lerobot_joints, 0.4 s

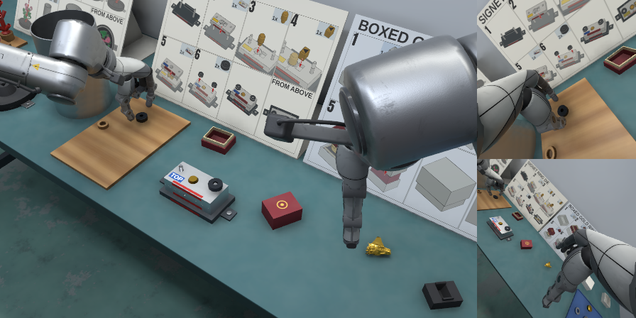R joints 7 99 44 111 -78 100 -151, 384 -411 282, 0 0 -100, 100 0 0, 104, tips 9 -10 133, 25 112 135, 7 113 135, -11 113 131. L joints 108 46 -109 99 70 -43 74, 741 52 43, 1 0 -100, -96 28 -1, 24, tips 14 -23 134, 16 -79 135, 7 -47 80, -11 -43 71. Torso joints 549. Base. Camera -11 -396 688, 70 21 -69, 28 -96 -1
{"right_j1.pos": 7.1, "right_j2.pos": 99.4, "right_j3.pos": 44.4, "right_j4.pos": 110.6, "right_j5.pos": -78.3, "right_j6.pos": 100.4, "right_j7.pos": -151.0, "right_grip.pos": 100, "right_thumb_x.pos": 8.8, "right_thumb_y.pos": -10.0, "right_thumb_z.pos": 133.1, "right_index_x.pos": 24.9, "right_index_y.pos": 112.2, "right_index_z.pos": 134.9, "right_middle_x.pos": 6.5, "right_middle_y.pos": 112.7, "right_middle_z.pos": 135.3, "right_ring_x.pos": -11.4, "right_ring_y.pos": 113.1, "right_ring_z.pos": 131.3, "left_j1.pos": 107.7, "left_j2.pos": 45.7, "left_j3.pos": -108.7, "left_j4.pos": 99.3, "left_j5.pos": 70.0, "left_j6.pos": -43.0, "left_j7.pos": 74.0, "left_grip.pos": 23, "left_thumb_x.pos": 14.0, "left_thumb_y.pos": -23.0, "left_thumb_z.pos": 134.0, "left_index_x.pos": 16.1, "left_index_y.pos": -79.1, "left_index_z.pos": 135.4, "left_middle_x.pos": 6.9, "left_middle_y.pos": -46.8, "left_middle_z.pos": 80.2, "left_ring_x.pos": -10.7, "left_ring_y.pos": -43.3, "left_ring_z.pos": 71.1, "t1.pos": 549.3, "forward.pos": 0.0, "left.pos": 0.0, "turn_left.pos": 0.0}

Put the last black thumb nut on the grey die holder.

{"right_j1.pos": 7.1, "right_j2.pos": 99.4, "right_j3.pos": 44.4, "right_j4.pos": 110.6, "right_j5.pos": -78.4, "right_j6.pos": 100.4, "right_j7.pos": -151.0, "right_grip.pos": 100, "right_thumb_x.pos": 8.8, "right_thumb_y.pos": -9.9, "right_thumb_z.pos": 133.1, "right_index_x.pos": 24.9, "right_index_y.pos": 112.2, "right_index_z.pos": 134.9, "right_middle_x.pos": 6.5, "right_middle_y.pos": 112.7, "right_middle_z.pos": 135.4, "right_ring_x.pos": -11.4, "right_ring_y.pos": 113.0, "right_ring_z.pos": 131.4, "left_j1.pos": 106.1, "left_j2.pos": 45.2, "left_j3.pos": -108.8, "left_j4.pos": 99.2, "left_j5.pos": 67.9, "left_j6.pos": -42.4, "left_j7.pos": 74.8, "left_grip.pos": 23, "left_thumb_x.pos": 13.7, "left_thumb_y.pos": -22.7, "left_thumb_z.pos": 133.9, "left_index_x.pos": 16.0, "left_index_y.pos": -78.9, "left_index_z.pos": 135.4, "left_middle_x.pos": 6.8, "left_middle_y.pos": -47.4, "left_middle_z.pos": 79.8, "left_ring_x.pos": -10.4, "left_ring_y.pos": -43.6, "left_ring_z.pos": 70.7, "t1.pos": 549.3, "forward.pos": 0.0, "left.pos": -0.2, "turn_left.pos": 0.0}
